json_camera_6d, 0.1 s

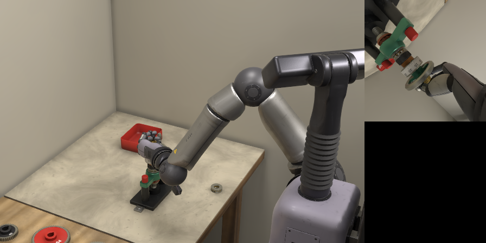R -72 54 1612, 25 -39 89, -97 -13 22, 0, tips 15 35 103, 18 51 104, 4 34 99, -10 45 103. Base. Camera 1848, 1 -88 -48
{"arm": {"position": [-0.072, 0.054, 1.612], "rotation": [-0.031, 0.911, 0.412, -0.967, -0.131, 0.216], "gripper": 0.000, "thumb": [0.015, 0.035, 0.103], "index": [0.018, 0.051, 0.104], "middle": [0.004, 0.034, 0.099], "ring": [-0.010, 0.045, 0.103]}, "base": [0.000, 0.000, 0.000]}

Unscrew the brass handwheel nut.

{"arm": {"position": [-0.085, 0.061, 1.598], "rotation": [-0.014, 0.915, 0.404, -1.000, -0.022, 0.016], "gripper": 0.000, "thumb": [0.021, 0.075, 0.073], "index": [0.016, 0.027, 0.092], "middle": [0.004, 0.034, 0.099], "ring": [-0.010, 0.045, 0.103]}, "base": [0.000, 0.000, 0.000]}
